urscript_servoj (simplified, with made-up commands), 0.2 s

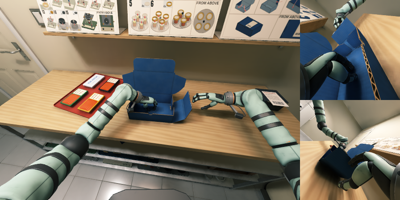R joints 30 50 -8 83 143 -82 -47, 518 -256 93, 18 57 -80, 24 76 60, 55, tips 13 5 104, 18 73 105, 4 73 105. L joints 52 16 -26 76 89 -82 -17, 548 -13 18, 5 -19 -98, -24 95 -20, 14, tips 13 -26 104, 18 -53 106, 3 -53 105. Torso joints 244. Base. Head 0 39. Camera 141 -1 512, 70 0 -72, -1 -100 0
right: servoj([0.5321, 0.8792, -0.1322, 1.4528, 2.4960, -1.4343, -0.8159])
right: rq_move(81)
right: set_thumb([0.013, 0.005, 0.104])
right: set_index([0.018, 0.073, 0.105])
right: set_middle([0.004, 0.073, 0.105])
left: servoj([0.9005, 0.2847, -0.4560, 1.3302, 1.5467, -1.4230, -0.2971])
left: rq_move(212)
left: set_thumb([0.013, -0.026, 0.104])
left: set_index([0.018, -0.053, 0.106])
left: set_middle([0.003, -0.053, 0.105])
set_torso([0.244])
set_base([0.000, 0.000, 0.0000])
set_head([-0.0067, 0.6726])

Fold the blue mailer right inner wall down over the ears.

right: servoj([0.5514, 0.8541, -0.1487, 1.4216, 2.4860, -1.4413, -0.8320])
left: servoj([0.8871, 0.2748, -0.4544, 1.3113, 1.5390, -1.4049, -0.3271])
left: rq_move(175)
left: set_thumb([0.017, -0.015, 0.106])
left: set_index([0.018, -0.052, 0.106])
left: set_middle([0.003, -0.052, 0.105])
set_base([0.000, 0.000, -0.0002])
set_head([-0.0075, 0.6742])
